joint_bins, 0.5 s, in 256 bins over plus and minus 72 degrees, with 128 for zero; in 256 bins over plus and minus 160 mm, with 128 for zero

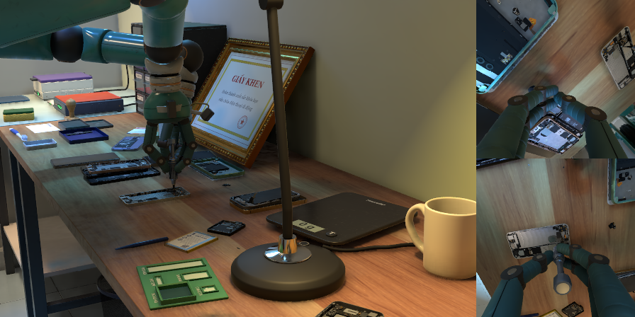R joints 129 50 -106 101 103 -64 79, 500 -79 65, 1 0 -100, 99 -13 1, 3, tips 0 -10 145, 12 10 146, -12 12 145. L joints 104 39 -73 67 -78 90 -89, 548 66 33, -28 -12 -95, -70 -65 29, 0, tips 0 6 145, 12 -4 146, -12 -3 146. Torso joints 380. Base. Camera 71 -1256 391, 43 87 -25, 89 -45 -2

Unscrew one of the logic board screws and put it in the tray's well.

126 129 130 129 126 127 89 0 128 128 128 128 128 128 128 128 128 128 128 128 128 128 128 128 0 128 128 128 128 128 128 128 128 128 128 128 128 128
